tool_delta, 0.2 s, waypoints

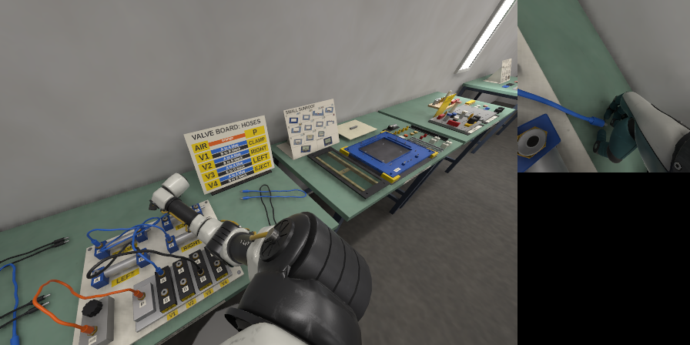R -381 660 533, 8 99 11, -82 0 57, 11, tips 17 28 106, 17 65 107, 6 43 74, -10 40 66, -22 39 59. Base. Head -64 40. Camera 662, 0 65 76, 100 -1 0

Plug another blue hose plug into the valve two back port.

R501499503500500500494t500504500i500495500m500500500r500500500l500500501 B500500500
